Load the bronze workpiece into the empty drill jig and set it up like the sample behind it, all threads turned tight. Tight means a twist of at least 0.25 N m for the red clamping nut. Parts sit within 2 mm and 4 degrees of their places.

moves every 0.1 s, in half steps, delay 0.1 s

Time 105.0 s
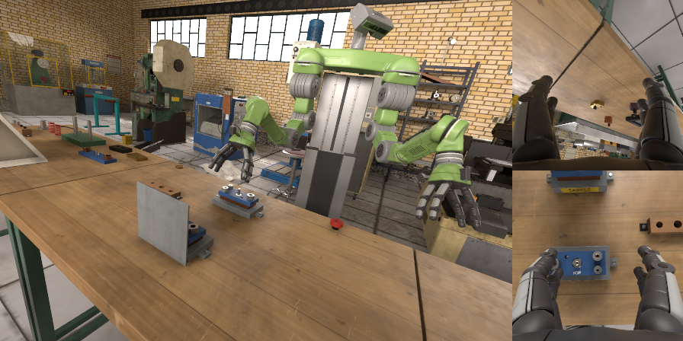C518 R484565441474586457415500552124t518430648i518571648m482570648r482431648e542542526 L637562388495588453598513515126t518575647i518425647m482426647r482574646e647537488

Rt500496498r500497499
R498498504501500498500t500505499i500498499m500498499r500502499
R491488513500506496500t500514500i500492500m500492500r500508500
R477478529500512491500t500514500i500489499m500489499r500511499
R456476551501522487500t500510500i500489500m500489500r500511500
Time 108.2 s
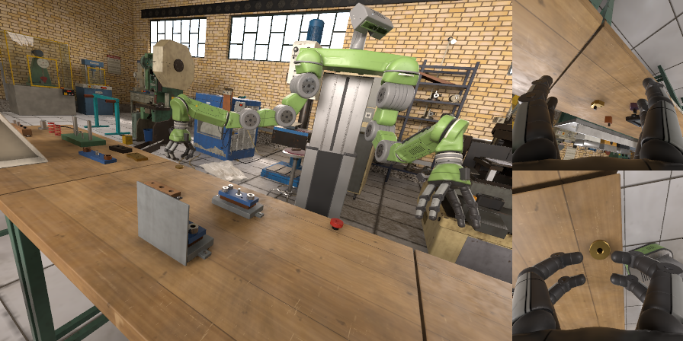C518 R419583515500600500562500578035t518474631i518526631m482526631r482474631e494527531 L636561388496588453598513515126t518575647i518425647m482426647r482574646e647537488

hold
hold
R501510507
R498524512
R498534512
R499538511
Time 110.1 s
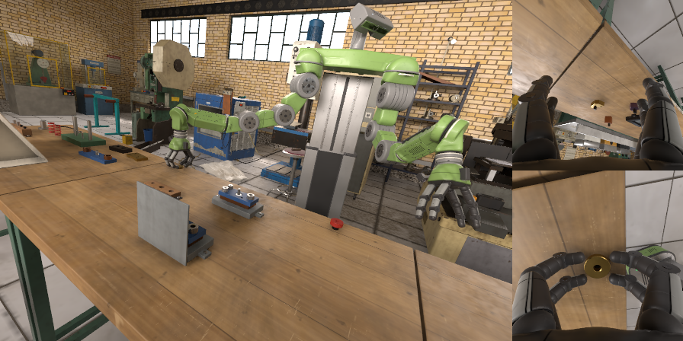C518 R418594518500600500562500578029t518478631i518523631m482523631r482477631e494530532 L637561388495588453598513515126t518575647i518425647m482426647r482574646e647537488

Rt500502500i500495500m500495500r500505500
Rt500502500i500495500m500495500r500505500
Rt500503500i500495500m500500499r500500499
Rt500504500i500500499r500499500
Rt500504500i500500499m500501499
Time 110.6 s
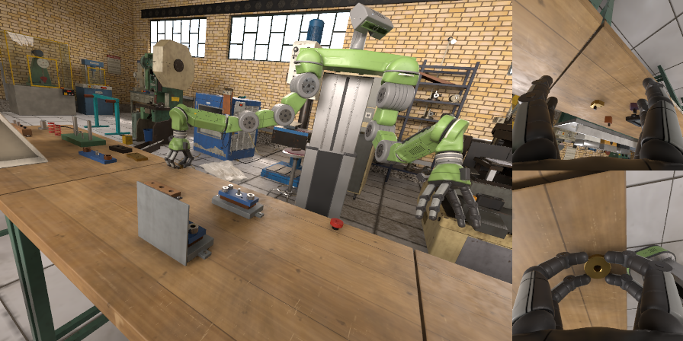C518 R418594518500600500562500578020t518481631i518517631m482518631r482481631e493530532 L637561388495588453598513515126t518575647i518425647m482426647r482574646e647537488

Rt500499500i500498499m500499500r500501500
Rt500501499i500494498m500495499r500505498
Rt500503497i500490496m500491496r500509496
R504496502i500492497m500492497
R502484501t500503498
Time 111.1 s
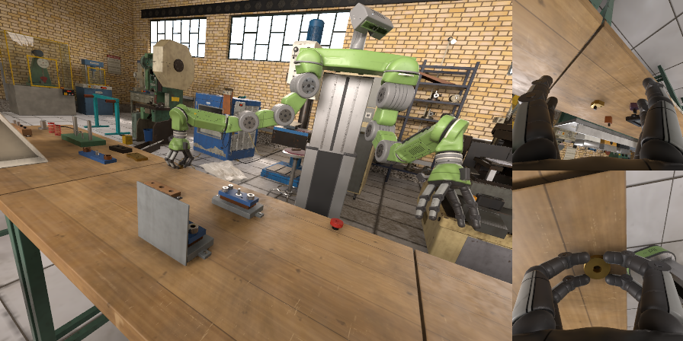C518 R418594518500600500562500578016t518483630i518515630m482518630r482480631e493530532 L636561388496588453598513515126t518575647i518425647m482426647r482574646e647537488

R502466501
R502438501499496502500
R505418498500494500500i500492496m500492496
R520412484500494500500t500504498m500491496r500511495
R537420461500492500500i500491495m500490495r500512494
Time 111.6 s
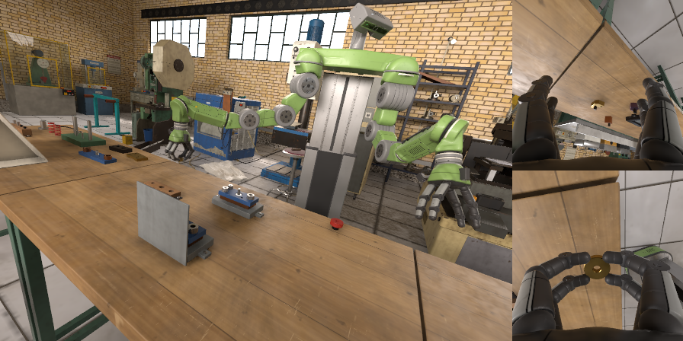C518 R418582517499600500561500580015t518483630i518514630m482518631r482480631e494526532 L636561388496588453598513515126t518575647i518425647m482426647r482574646e647537488

R554442443501490498500t500505498i500490495
R565464431499490497500
R571480425499490497500
R572488423501490498500
R572494423501490498500
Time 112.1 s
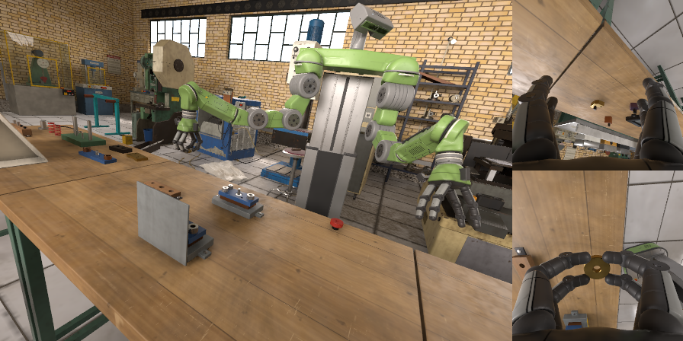C518 R434569500499600500553501585014t519484630i518514630m482518631r482480631e506526525 L637562388496588453598513515126t518575647i518425647m482426647r482574646e647537488

R573496421499490497500
R575498422499490497500
R574498424500490500500
R572498423500488500500
R572498423499488497500
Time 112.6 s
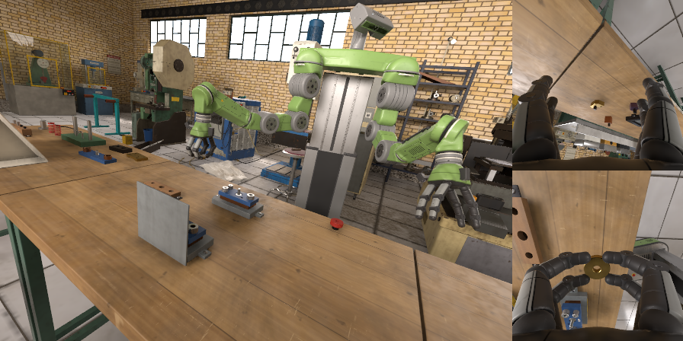C518 R452568480499600500545500589014t519484630i518514630m482518631r482480631e515528520 L636561388496588453598513515126t518575647i518425647m482426647r482574646e647537488

R572498423498490499500
R574498424498490499500
R573498426499490497500t500504498m500489494
R570498427500490500500
R571500425500492500500
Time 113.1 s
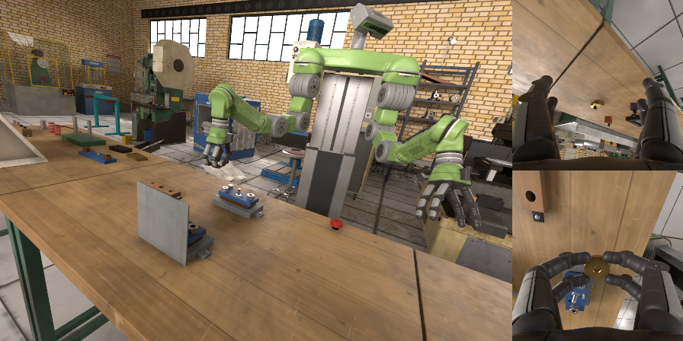C518 R472568459500600500536500593014t519484630i518514630m482518631r482480631e523528512 L637562388496588453598513515126t518575647i518425647m482426647r482574646e647537488

R569502424498492499500
R567506427498492499500
R563512434498492499500
R549516452
R529518472
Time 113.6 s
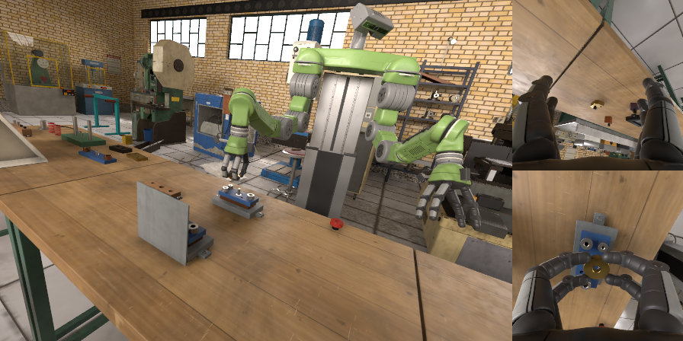C518 R491570438500600501528499596013t519484630i518514630m482518630r482480631e529529502 L637562388496588453598513515126t518575647i518425647m482426647r482574646e647538488

R513516489
R503508499
R501502503
R501502503
hold
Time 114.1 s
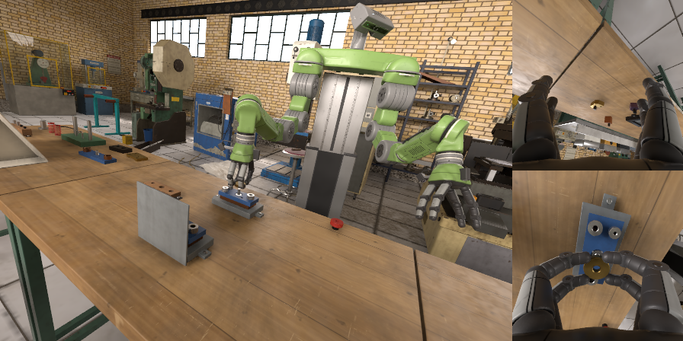C518 R494574434500600500528500596013t519484630i518514630m482518630r482480631e530531500 L637561388495588453598513515126t518575647i518425647m482426647r482574646e647538488

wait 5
Rr500513493
hold
hold
hold
R501498503
R500498504
hold
hold
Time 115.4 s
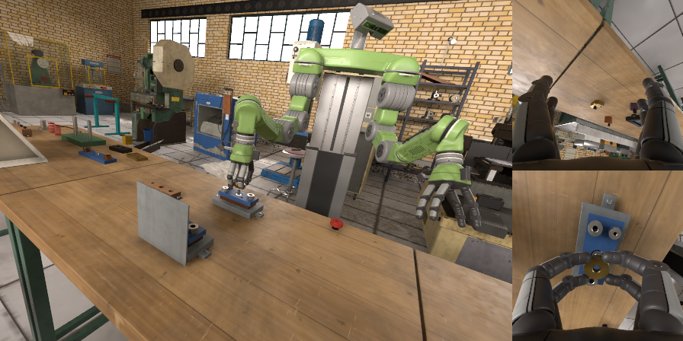C518 R494574434500600500528500596013t519485630i518514630m482518630r482480631e530532500 L637562388495588453598513515126t518575647i518425647m482426647r482574646e647538488

hold
R499500502
R498500504
R498500504
R498502504
R501504503t500502499r500514492
